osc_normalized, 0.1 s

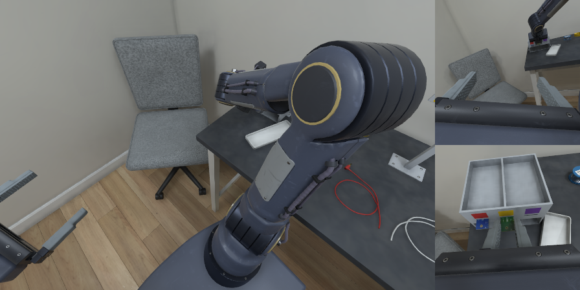R 312 -519 872, 4 -76 -65, -100 -5 0, 24. L 336 80 971, 33 -94 -8, -88 -28 -37, 110. Camera 26 -51 1307, 45 -41 -79, -68 -74 0

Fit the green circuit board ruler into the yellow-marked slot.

[0.001, -0.022, -0.002, 0.000, 0.000, 0.000, 1.00, 0.000, 0.000, 0.000, 0.000, 0.000, 0.000, -1.00]
